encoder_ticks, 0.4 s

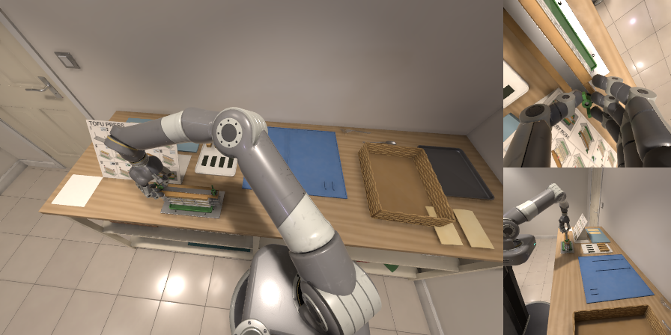R joints -39 61 48 71 -67 79 -80, 344 618 156, -1 0 -100, -84 55 1, 11, tips 0 -19 176, 30 16 178, 0 16 178, -30 17 178. Torso joints 874. Base. Head 10 55. Camera 11 169 872, 57 10 -82, 17 -99 0
1599,2747,2596,2850,1282,2949,1136,11,0,-19,176,30,16,178,0,16,178,-30,17,178,874,0,0,2048,2161,2673

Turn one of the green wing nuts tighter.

1593,2745,2588,2848,1291,2945,1207,9,0,-16,175,30,16,179,0,16,179,-30,11,176,874,0,0,2048,2161,2673
